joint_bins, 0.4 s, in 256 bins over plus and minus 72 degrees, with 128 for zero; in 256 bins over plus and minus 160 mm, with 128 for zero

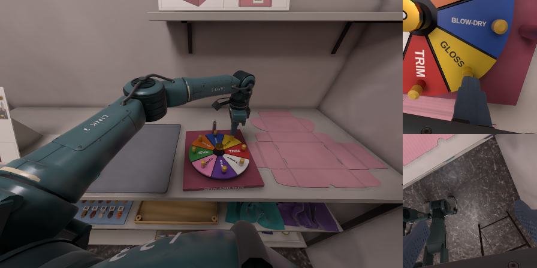R joints -6 108 18 113 -69 93 -152, 352 -398 1052, 0 0 -100, 0 -100 0, 110. L joints 94 3 -97 52 -83 87 -28, 575 13 938, 1 -1 -100, 97 23 1, 0. Torso joints 360. Base. Head 16 40. Camera 111 23 1297, 74 21 -64, 27 -96 0

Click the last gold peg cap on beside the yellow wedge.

128 128 128 128 128 128 128 255 130 128 128 129 128 130 129 0 128 128 128 128 128 128
